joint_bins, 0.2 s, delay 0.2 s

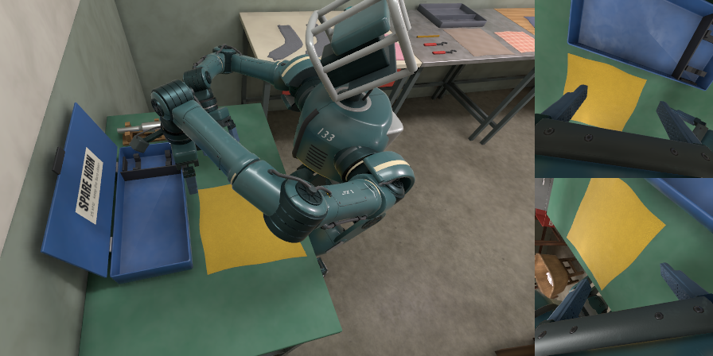R joints 77 51 -62 118 113 -82 20, 360 -96 928, -15 55 -82, 70 -53 -48, 110. L joints 118 15 -95 77 -64 98 -117, 469 31 1020, 0 0 -100, 0 -100 0, 110. Torso joints 262. Base. Camera 476 481 1573, -27 -54 -80, -94 33 9

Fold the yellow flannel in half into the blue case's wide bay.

154 104 97 129 124 136 122 255 127 128 128 129 127 127 129 255 130 128 128 128
